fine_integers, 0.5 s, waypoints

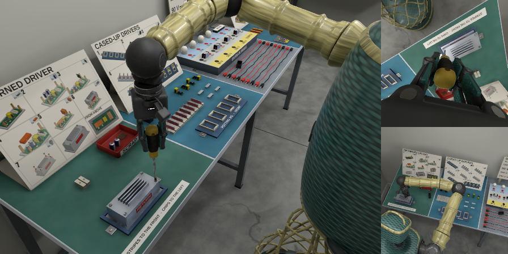R 561 177 211, -1 0 -100, 72 69 -1, 31. Base. Camera 197 647 726, 37 -69 -62, -87 -49 3
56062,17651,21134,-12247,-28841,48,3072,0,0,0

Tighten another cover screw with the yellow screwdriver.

56107,17681,21722,-2381,-31254,-29,2644,-8,-2,-8
